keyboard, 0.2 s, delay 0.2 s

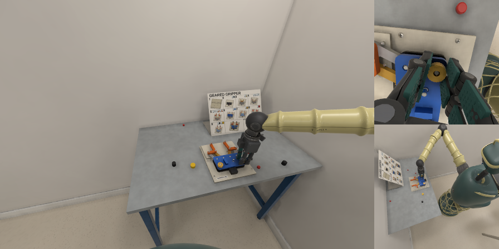R 290 515 433, 0 100 0, 3 0 -100, 24. Base. Camera 577, 0 57 82, 100 0 0

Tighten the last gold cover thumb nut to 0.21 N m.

> q2 z10
